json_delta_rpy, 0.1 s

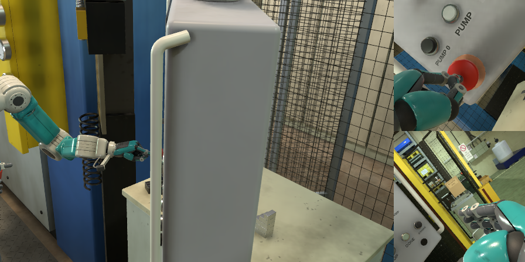R 352 -1 1300, 58 81 7, 81 -59 4, 63, tips 10 -8 81, 14 69 82, 3 70 83, -8 70 80, -19 69 68. L 327 375 1186, 50 55 -67, -44 -50 -75, 0, tips 22 -52 62, 18 -68 83, 4 -27 42, -6 -25 39, -14 -25 36. Camera 1132 -231 1746, -65 64 -42, 69 73 5

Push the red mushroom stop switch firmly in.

{"left": {"position": {"x": -0.8, "y": -0.5, "z": -0.5}}}
